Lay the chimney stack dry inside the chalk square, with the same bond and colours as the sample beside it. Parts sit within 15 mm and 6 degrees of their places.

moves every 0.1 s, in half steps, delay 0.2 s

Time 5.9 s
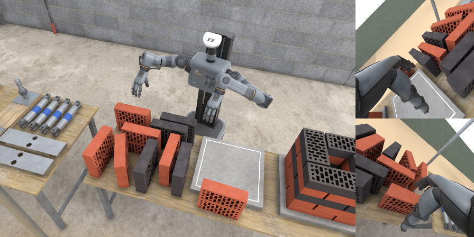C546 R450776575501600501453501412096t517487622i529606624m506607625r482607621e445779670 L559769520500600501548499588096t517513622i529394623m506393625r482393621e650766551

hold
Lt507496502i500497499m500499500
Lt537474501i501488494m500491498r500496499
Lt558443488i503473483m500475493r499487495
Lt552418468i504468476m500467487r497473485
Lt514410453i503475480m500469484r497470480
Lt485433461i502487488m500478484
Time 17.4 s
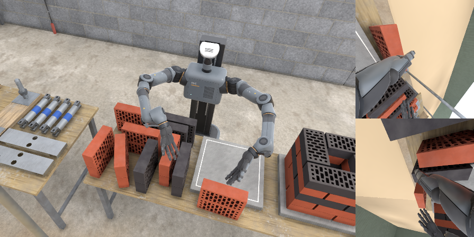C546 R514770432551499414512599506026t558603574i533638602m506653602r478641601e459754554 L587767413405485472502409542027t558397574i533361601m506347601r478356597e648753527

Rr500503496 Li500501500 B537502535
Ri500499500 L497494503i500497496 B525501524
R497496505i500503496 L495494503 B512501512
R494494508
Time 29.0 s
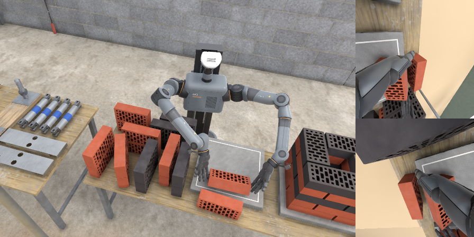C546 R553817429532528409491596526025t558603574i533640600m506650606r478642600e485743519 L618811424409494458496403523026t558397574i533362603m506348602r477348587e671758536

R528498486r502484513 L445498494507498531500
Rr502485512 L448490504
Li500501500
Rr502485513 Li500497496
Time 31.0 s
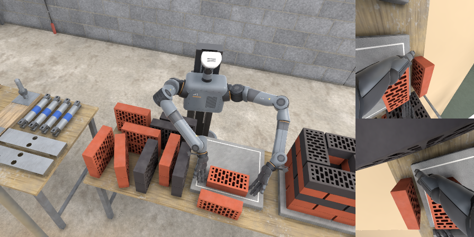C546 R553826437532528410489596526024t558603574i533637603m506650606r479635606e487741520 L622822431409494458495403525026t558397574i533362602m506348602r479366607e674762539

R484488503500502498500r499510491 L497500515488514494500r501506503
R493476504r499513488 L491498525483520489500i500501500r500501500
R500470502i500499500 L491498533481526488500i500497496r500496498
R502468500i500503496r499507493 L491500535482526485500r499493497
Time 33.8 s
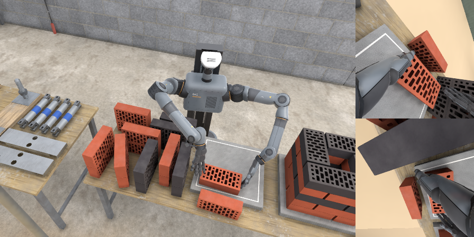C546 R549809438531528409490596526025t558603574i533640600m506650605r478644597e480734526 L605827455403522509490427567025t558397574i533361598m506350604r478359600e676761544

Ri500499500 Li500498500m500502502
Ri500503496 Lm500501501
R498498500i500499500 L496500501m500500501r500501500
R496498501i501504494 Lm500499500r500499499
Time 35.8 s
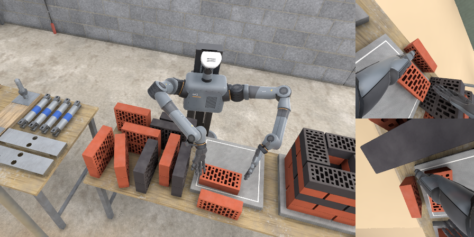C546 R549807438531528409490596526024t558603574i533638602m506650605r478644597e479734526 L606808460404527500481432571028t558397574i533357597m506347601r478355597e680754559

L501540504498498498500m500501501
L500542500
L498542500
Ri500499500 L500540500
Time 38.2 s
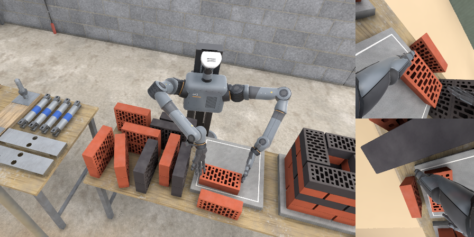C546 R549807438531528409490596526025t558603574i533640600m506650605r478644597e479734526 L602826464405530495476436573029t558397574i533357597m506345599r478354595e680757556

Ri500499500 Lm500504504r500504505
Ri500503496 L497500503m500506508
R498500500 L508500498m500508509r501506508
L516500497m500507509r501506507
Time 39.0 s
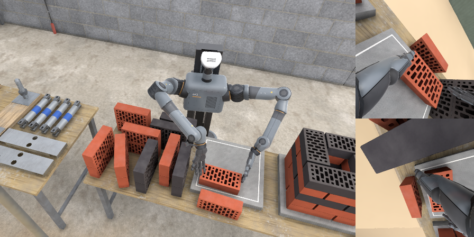C546 R549807438531528409490596526025t558603574i533640600m506650605r478644597e479734526 L604826464405530496477436573027t558397574i533357597m506349604r478358599e680757556

Lm500500499r500498498
hold
Lm500501501r500499499
R502500500 Lm500499500r500498497
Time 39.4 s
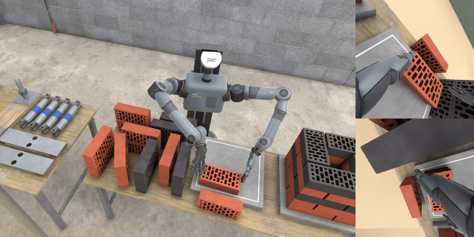C546 R549807438531528409490596526025t558603574i533639601m506650605r478644597e479734526 L604826464405529496477436573027t558397574i533357597m506350603r478357599e680757556

Ri500499500 Lm500498499
R502500500i500503496 Lm500498498r500499498
Lr500499499
Lm500499499r500498497
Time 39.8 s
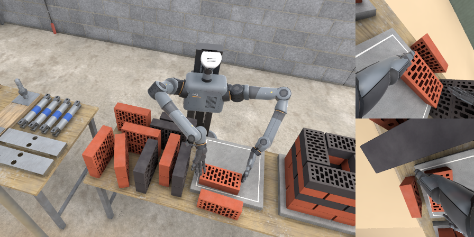C546 R549807438531528409490596526024t558603574i533638602m506650605r478644597e479734526 L604826464405529496477436573028t558397574i533357597m506348602r478358600e680757556

hold
L496500501r500497496
Ri500499500 L490500502r500498497
Ri500503496 L481500506r500498497
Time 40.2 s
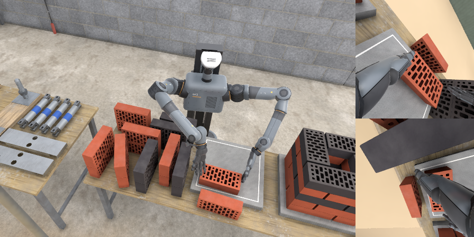C546 R549807438531528409490596526025t558603574i533640600m506650605r478644597e479734526 L604826464405529496477436573029t558397574i533357597m506347601r478358600e680758556

L471500509r500499497
R500500500 L463498510m500500499r500504503
L460498513m500501501r500501500
R496500501 L460498513m500503503r500504503
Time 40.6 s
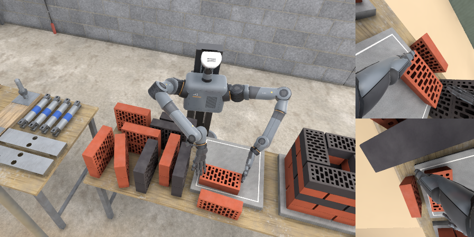C546 R550807438531528409489596526025t558603574i533640600m506650605r478644597e480734526 L602826465405531494475437573030t558397574i533357597m506345599r478353594e680757556

R494500501i500499500 L469498509r501505504
Ri500503496 L486498503r501505504
L507496496m500506508r501506504
L523496493m500507509r500504502
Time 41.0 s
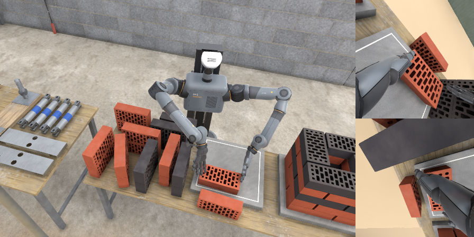C546 R550807438531528409489596526025t558603574i533639602m506650605r478644597e479734526 L599827466406533493473438573030t558397574i533357597m506343595r478351591e680757555

L527496494m500505506r500504503
R502498500i500499500 L522498497m500504505r500502503
R504500499 L514500499m500500501r500501503
R504500501 Lm500498498r500499502
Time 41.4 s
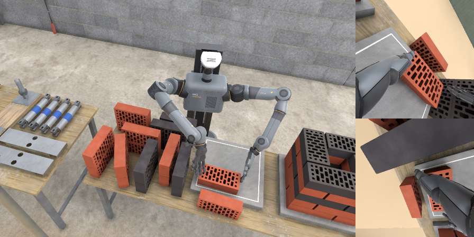C546 R549807438531528409490596526025t558603574i533640600m506650605r478644597e479734526 L603826464405530496477436573027t558397574i533357597m506349604r478357596e680758556

Ri501505494 L502498500m500498497r500500502
Lm500498497
R500500500 L500492500r500499500
L500482500
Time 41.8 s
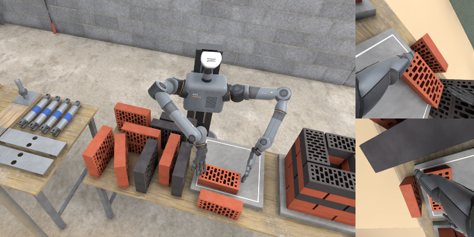C546 R549807438531528409490596526025t558603574i533639601m506650605r478644597e480734526 L604826464404529496477436573028t558397574i533357597m506348602r478357598e680758557

L500470500r500499499
R498500500 L498458500r500499499
R498494500i500499500 L500446500
R500486502i500503496e503488505 L502434500r500500499
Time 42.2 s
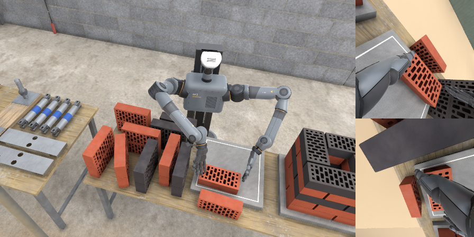C546 R550807438531528409490596526026t558603574i533640600m506650605r478644597e480734526 L604820464405529495477436573028t558397574i533357597m506347601r478356597e681756559

R502470502 L502422500r500500499
R502450502 L500414502r500500499
R500428500 L500408502r500500501
R498410500 L500402500r500501501
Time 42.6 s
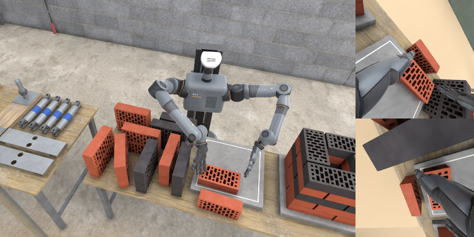C546 R550800438531528409490596526026t558603574i533640600m506650605r478644597e479731528 L604804464405529495477436573028t558397574i533357597m506347601r478355596e681753564

R500400500i500499500 L498396500
R500396500i500503496 L500394502r500499499
R500398500 L500396502r500499498
R500396500498500500500 L498396500r500497497
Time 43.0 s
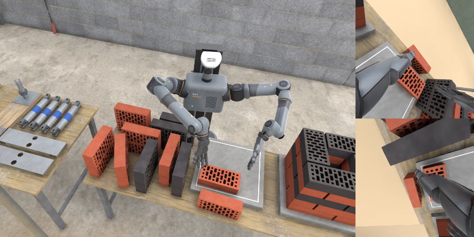C546 R550782438531528409490596526025t558603574i533639602m506650605r478644597e477727532 L605784464405530495477436573028t558397574i533357597m506347601r478358600e681751567

R500402498e510476516 L497402495500500502500r500499498
R499414494498500500500i500499500 L499412488501498504500r500500499
R497436486497498503500 L500432471504494507500r500501500
R493460479495496505500i500503496 L500458453505490511500
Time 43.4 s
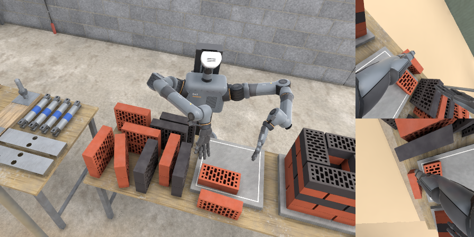C546 R550758438531528409489596526025t558603574i533640600m506650605r478644597e479723535 L604760463404529495477435572028t558397574i533357597m506347601r478355596e680749564

R491486469494496508500 L499484431507486515500e484486454
R489510461494496508500 L501504414508482519500
R489524459492494508500 L503518405509478523500
R487528460492494510500 L504528401512476524500
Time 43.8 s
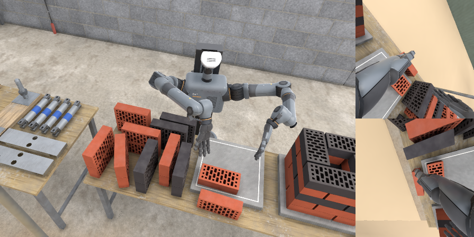C546 R548753433532526409484596522025t558603574i533639601m506650605r478644597e481724533 L604754451403521488477430567028t558397574i533357597m506347601r478356597e676747554

R487528460492494510500 L505528403512476524500
R489530459492494510500i500499500 L507530402511478522500
R489530459492494510500i500503496 L507532402511478522500
R489534459494494510500 L507534404513476524500
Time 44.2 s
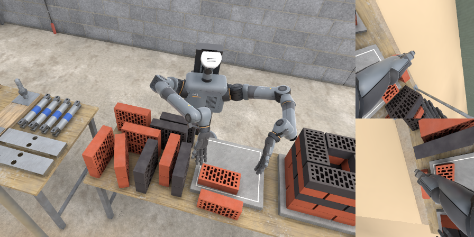C546 R546759424535523409477596516026t558603574i533640600m506651605r478644597e482727529 L605759429404506473479421557028t558397574i533357597m506347601r478356597e671749540

R490538463494494510500 L507540412511478522500e465522444
R491548471494496508500 L506550427508482519500
R493562479495498505500i500499500 L506564445507486513500
R495576487497498505500i500503496 L506582464506490509500
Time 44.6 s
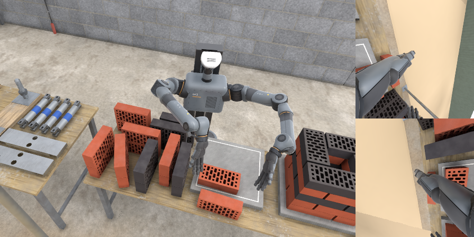C546 R544767415538522410469594510026t558603574i533640600m506651605r478644597e484732525 L607766409409494459485413548028t558397574i533357597m506347601r478356597e663754528

R499590494e503520487 L504592481
R502598498e505520487 L503600493500496502500
R500596500 L500600500
R498590502 L500592500
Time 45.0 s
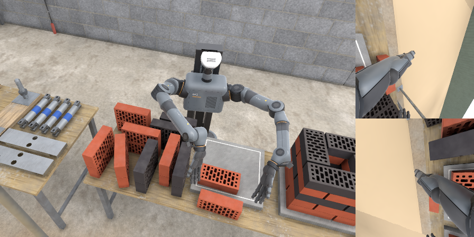C546 R543785413538521410466594507026t558603574i533640601m506651605r478644597e485737522 L608784402412490454487411544028t558397574i533357597m506347601r478356597e662764524

R498576502i500499500 L500576500
R500558500i500503496 L500558500
R500534500i500499500 L500536502
R500514502i501504494
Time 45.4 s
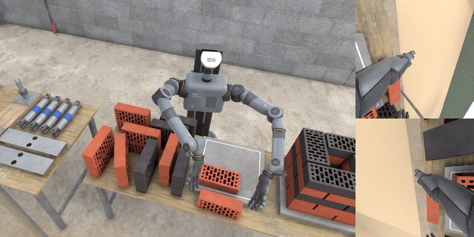C546 R543804413538521410466594507025t558603574i533639602m506651605r478644597e486743519 L608803402412490454487411544028t558397574i533357597m506347601r478356597e662773523

hold
hold
L500500500
R500502502 L500504502
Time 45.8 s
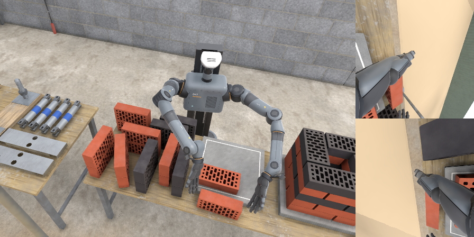C546 R543807413538521410466594507026t558603574i533640600m506651605r478644597e486743519 L608806402412490453487411544028t558397574i533357597m506347601r478356597e662774523

R499510506 L501510506
R500522508i500499500 L502522510
R500532510i500503496 L500534510
R500542508 L499544506
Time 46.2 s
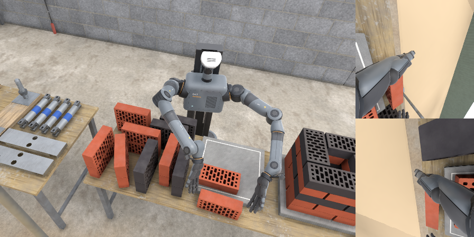C546 R543808414538521410466594507026t558603574i533640600m506651604r478644597e486743519 L608808403412490453487411544028t558397574i533357597m506347601r478356597e663776524

R499544504 L498548502e496522501
R504538499499500496500 L494542501500502502500
R509526496498498492500 L482528504501504506500
R517510492497496484500i500499500 L471514507504504509500
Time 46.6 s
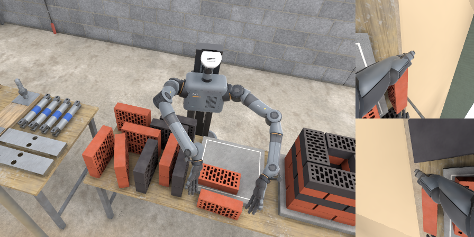C546 R543818415538520410467594507026t558603574i533640600m506651604r478644597e488746517 L607818404412489454488411544028t558397574i533357597m506347601r478356597e662781523

R526492488493496477500i500503496 L459496507507506513500
R528486486492496475500 L453490510507508515500r500501501
R536484488492496473500r500498503 L443492513508510519500r501505506
R541484489494498475500r501492511 L441494513511510520500
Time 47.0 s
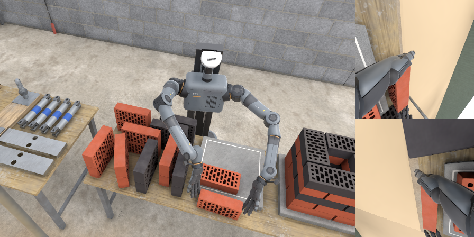C546 R546818413542513410476597503025t558603574i533639601m506651604r478649590e486750516 L603818404412486456494410542028t558397574i533357597m506347601r477350589e661782522

R541482489495500477500i500499500 L443494513r501511517
R537478490497504476500r502485521 L447490512511506522500r502515522
R534468488i500503496m500501498r502483523 L451482509512504526500m500501502
R534462486m500496503r502481526 L454476506m500503503r502519528
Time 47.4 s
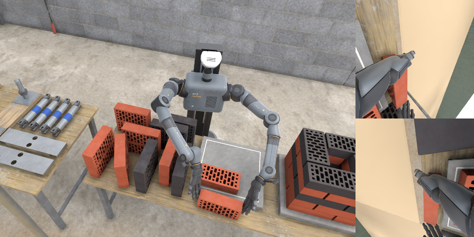C546 R547817411547511412479598501026t558603574i533639602m506653602r477656579e484752516 L600816404410486458494410543029t558397574i533357597m506345599r477343576e660781521

R534456486494508473500m500499500r503478529 L456470506m500503503r503521530
R532458489m500496504r503476531 L457470508m500501502r503524532
Rm500499499r503474532 Lm500504504r503526534
Ri500499500m500495503r503472534 Lm500504505r503528536
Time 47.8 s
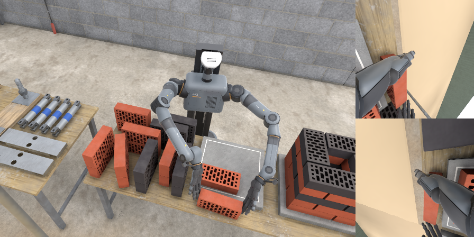C546 R547815410547512412479598503027t558603574i533640600m506654601r477656578e483752516 L600815403410487458494409542029t558397574i533357597m506345599r476343575e660780521

Ri500503496m500499498r503474533 Lr504531537
Rm500497501r504468536 Lm500505505r504533538
Rm500498499r504466536 Lm500505505r504535539
Rm500500498r504464537 Lr504537540
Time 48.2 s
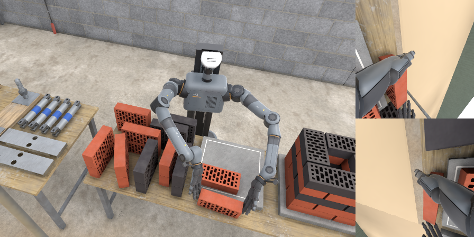C546 R547814410547513413479598503026t558603574i533638602m506652601r477656579e483752516 L600815403410487458494409542029t558397574i533357597m506346600r477343577e660780521

Rm500500499r504463537 Lm500504505r504537539
R535470492491510471500i500499500m500501501r504461537 Lm500504505r504538539
Ri500503496m500501502 Lr504539539
R535458492 L450466513
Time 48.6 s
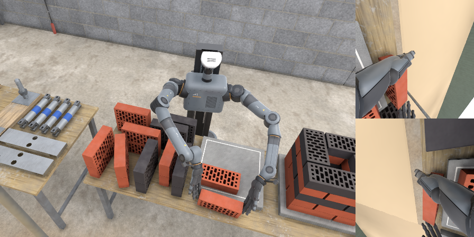C546 R547814410547513413478598503026t558603574i533640600m506651600r477654582e483752516 L600815403410487458493409542028t558397574i533357597m506347601r477344579e660779521

R535440492m500499503 L450448513m500503504
R534416495m500501500 L450422515m500503503
R534396496 L450402515e499468496
R534380496i500499500e508468510 L450384515m500503503
